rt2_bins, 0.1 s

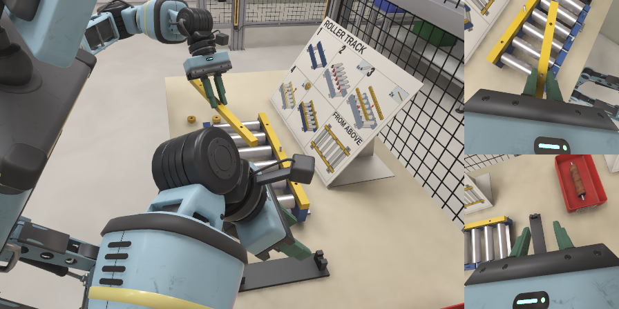R 555 -205 175, 64 7 -76, 11 -99 0, 46. L 478 251 122, 25 -59 -77, -92 -40 1, 18. Base. Camera 425 -473 564, 10 76 -65, 99 -10 4

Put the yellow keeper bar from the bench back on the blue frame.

0 128 128 128 128 128 128 149 126 109 128 128 128 119 232 128 128 128
